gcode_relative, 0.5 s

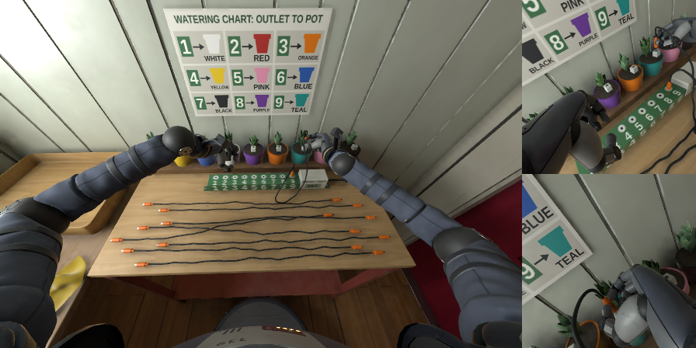R 714 -180 152, 59 73 -35, 78 -62 2, 2, tips 18 33 107, 19 56 108, 6 45 62, -10 44 56, -22 42 51. L 563 95 157, -2 -32 -95, -96 26 -6, 10, tips 18 -29 106, 18 -65 107, 6 -43 74, -10 -40 66, -21 -39 59. Base. Head 0 48. Camera 129 0 592, 67 0 -74, 0 -100 0

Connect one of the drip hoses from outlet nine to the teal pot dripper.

T1 G91 G1 X0.0 Y0.0 Z0.0 A0.0 B0.0 C0.0 S0.0
T2 G91 G1 X-20.6 Y113.7 Z-15.4 A13.1 B-2.8 C5.8 S9.8
